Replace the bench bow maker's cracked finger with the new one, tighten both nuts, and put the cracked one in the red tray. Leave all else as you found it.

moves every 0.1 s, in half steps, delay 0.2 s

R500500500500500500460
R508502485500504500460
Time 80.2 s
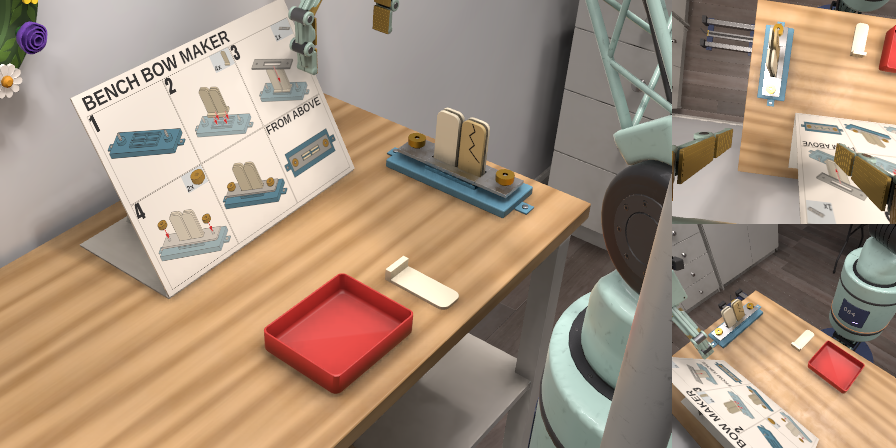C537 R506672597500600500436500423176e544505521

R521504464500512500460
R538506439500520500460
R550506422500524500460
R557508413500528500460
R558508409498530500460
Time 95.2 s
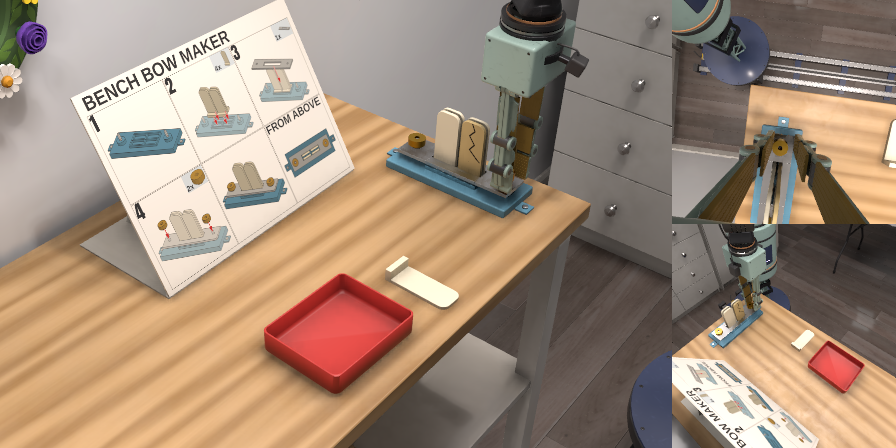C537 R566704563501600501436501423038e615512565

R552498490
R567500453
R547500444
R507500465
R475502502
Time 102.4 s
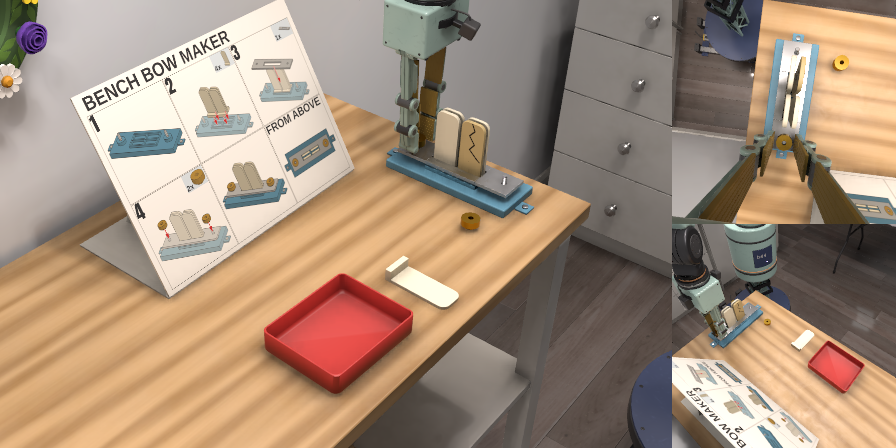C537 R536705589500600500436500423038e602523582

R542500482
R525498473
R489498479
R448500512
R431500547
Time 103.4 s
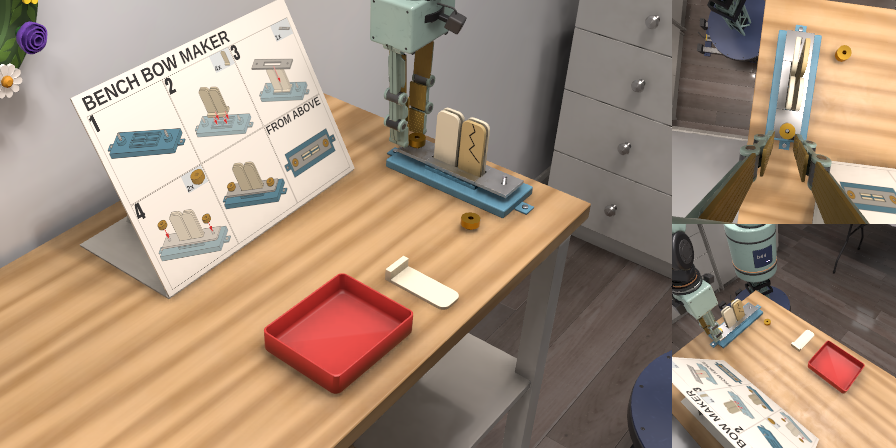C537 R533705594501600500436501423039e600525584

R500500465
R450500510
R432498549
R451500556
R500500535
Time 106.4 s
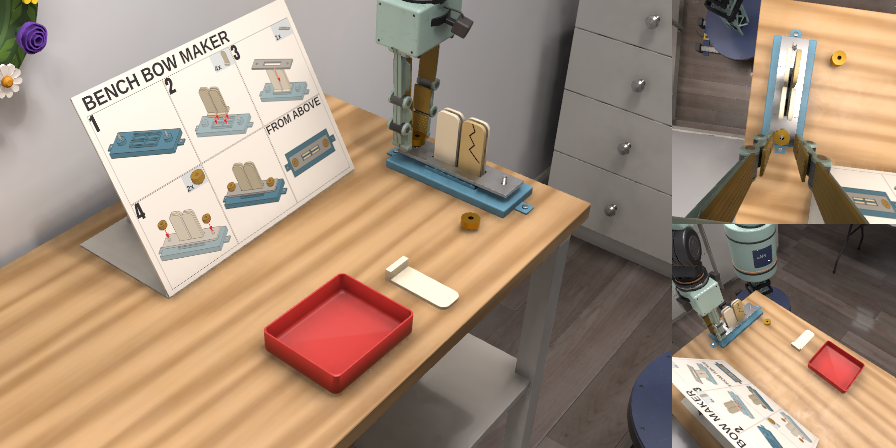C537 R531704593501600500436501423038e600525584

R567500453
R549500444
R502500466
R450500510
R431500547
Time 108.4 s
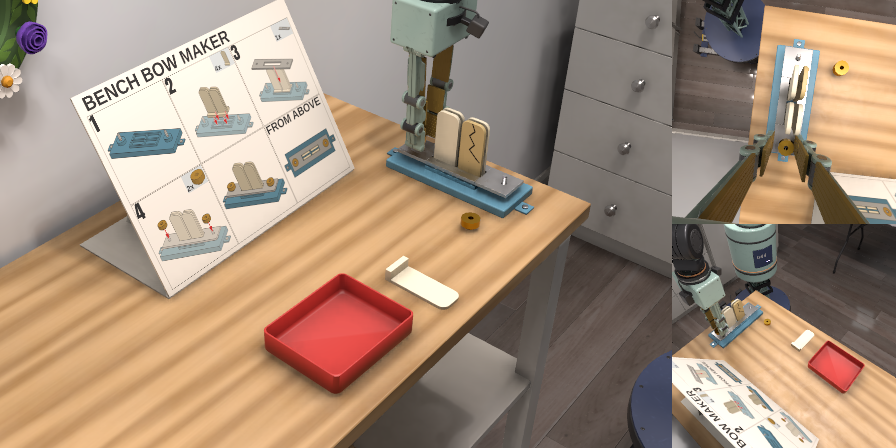C537 R540704587499600500436499423038e605521582

R433500547
R453500556
R501500535
R550498490
R568500451
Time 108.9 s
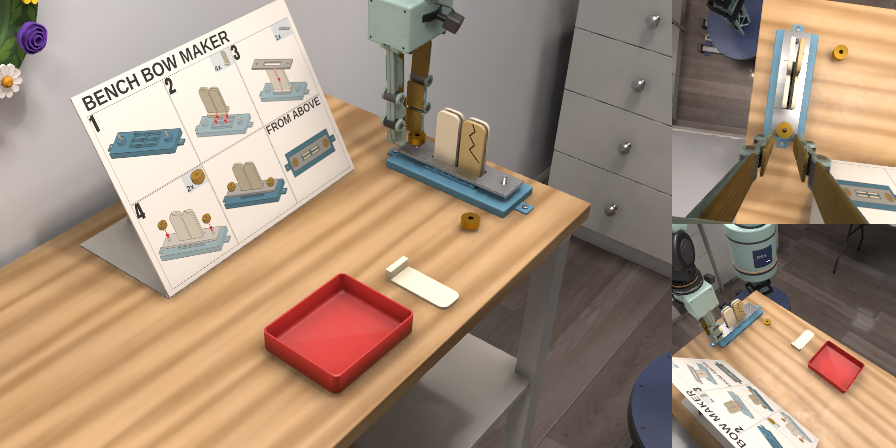C537 R531704593502600500436501423038e601525584

R547500444
R505500464
R473500501
R471500532499506498500
R480500532498534500500
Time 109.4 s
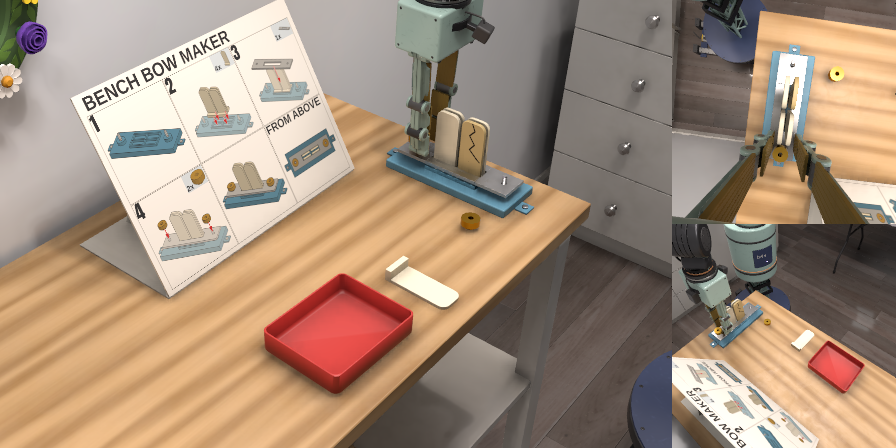C537 R539704585499600501436500423038e605520579

R493502513498564500500
R500500500500566500500
R500500500502536500500
hold
R500500498
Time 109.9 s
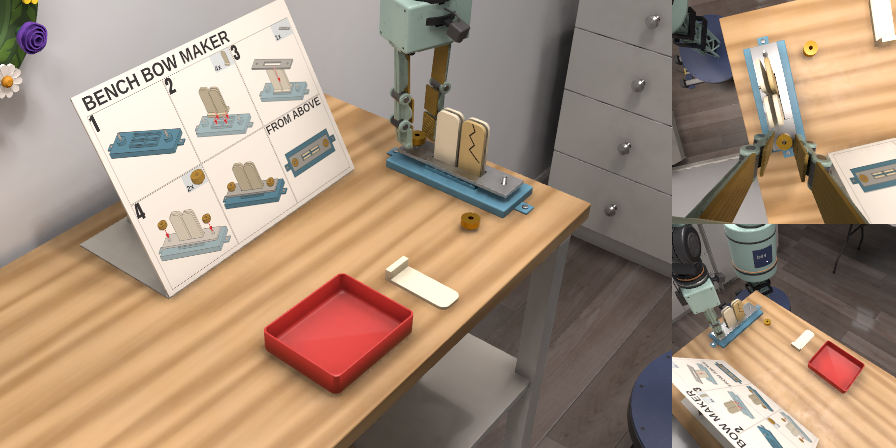C537 R536704590500600500411500454038e603522582

hold
R500500500500484500483
R500500500500454500500
R500500500500430500500
R500500500500420500500
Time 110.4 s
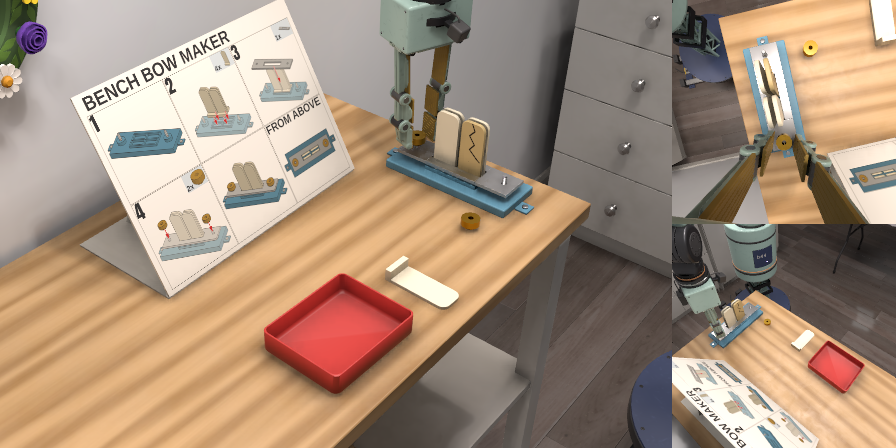C537 R536703589500600501415501447038e603522582

R500498500500420500500
R500498500500422500500
R500496500500420500500
R500496500500420500500
R500496500500436500500
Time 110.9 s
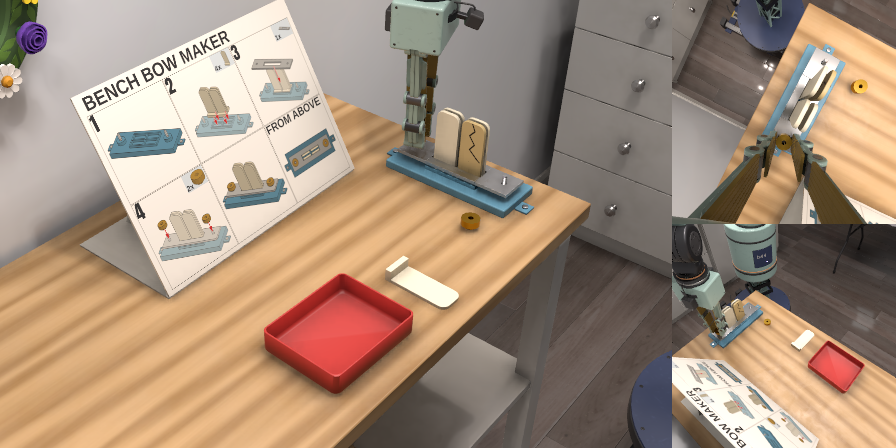C537 R536703589500600501472500404029e603522582

R500498500500466500490
hold
hold
hold
hold
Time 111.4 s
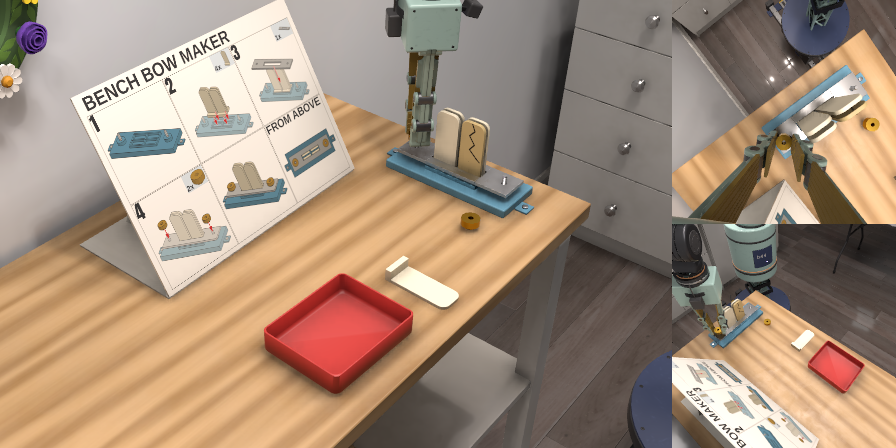C537 R536703589500600500509501400028e604522582

R500488500500504500500
R500478500500508500500
R497474495500516500500
R491484487500526500500
R476494471500532498500
R463500458500534500500
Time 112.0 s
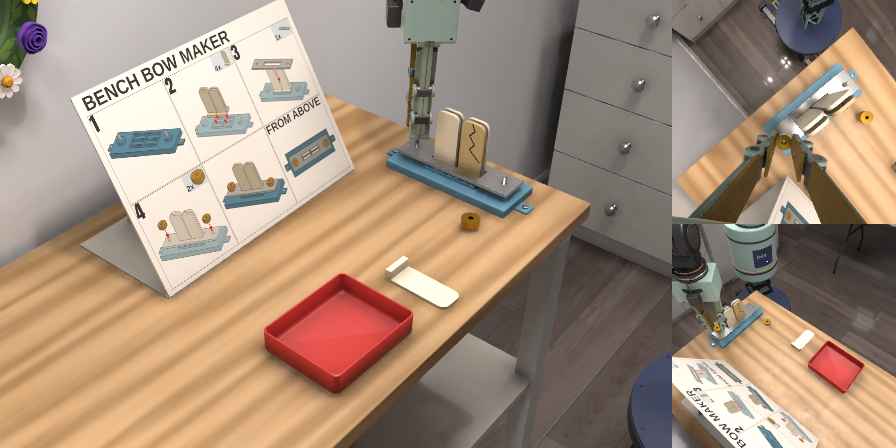C537 R535698588499600500497500400028e606520581

R457504450500536500500
R457504448500536502500
R459510451498536501500
R464516456498536501500
R473528469498536501500
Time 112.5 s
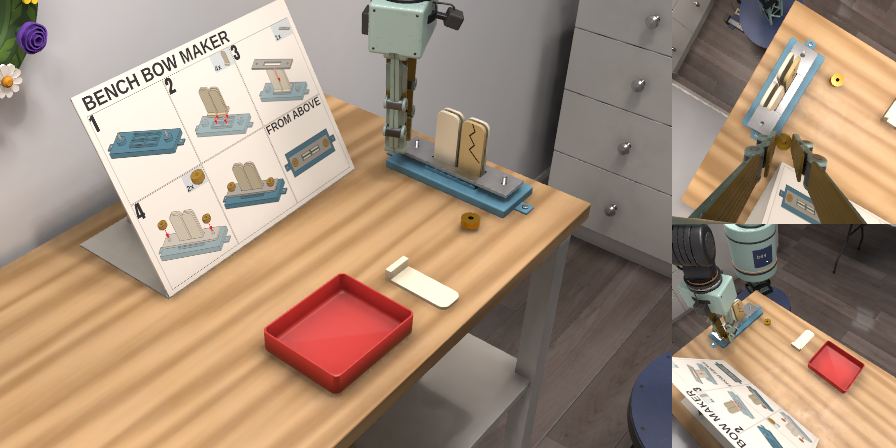C537 R525699576501600501465502406028e600525573

R484538482500536502500
R491544494499532504500
R499542498499526504500
R500536500500516502500
R500526500
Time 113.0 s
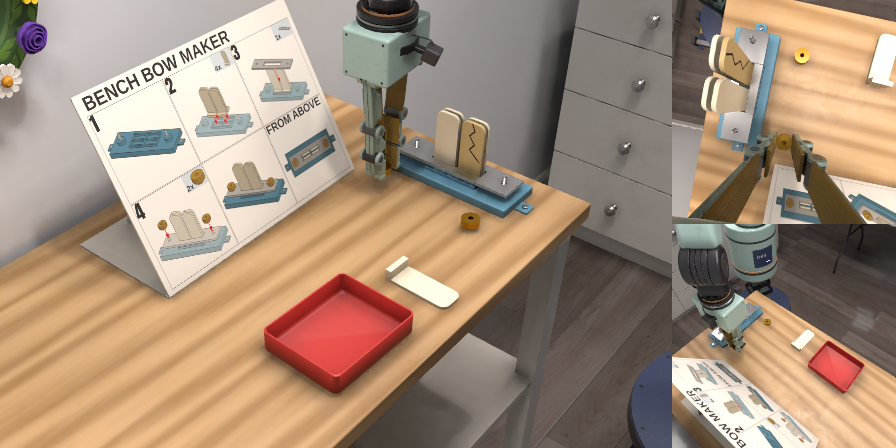C537 R521708571501600501440501420028e594530570

R502514500
hold
hold
hold
R500500500500500500535
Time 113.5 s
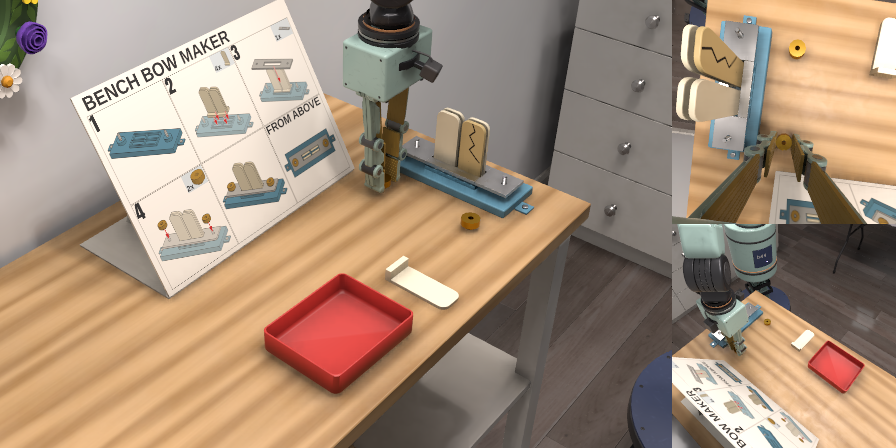C537 R521713571500600501436501423028e591533570

hold
hold
hold
hold
hold
hold
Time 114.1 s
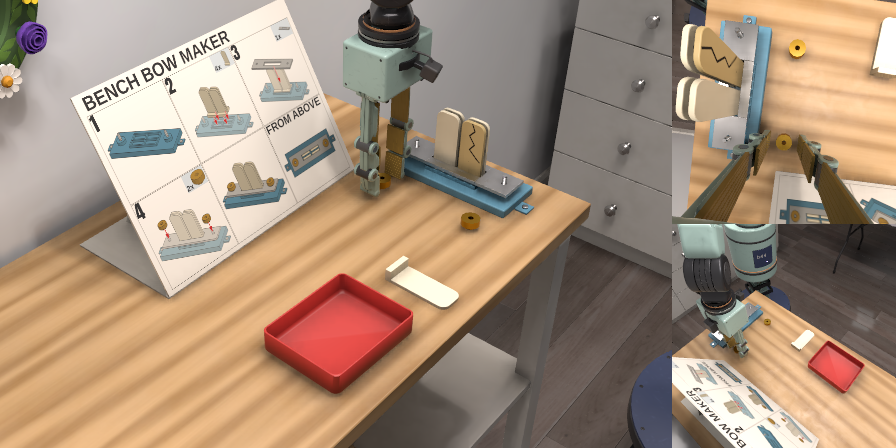C537 R521713571500600501436501423060e591533570

hold
R500486500
R500462502
R509446515
R524446535
R537460557
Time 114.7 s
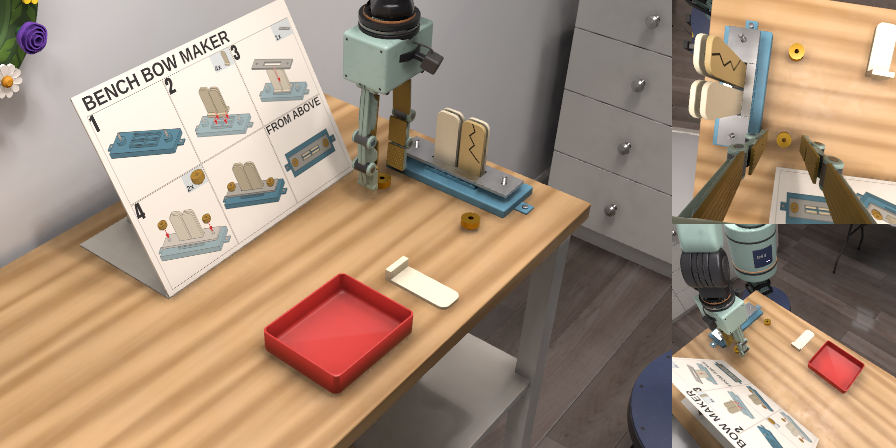C537 R521706572500600501436501423064e595529571

R548476572
R557490570
R558496547
R562500507
R568504467
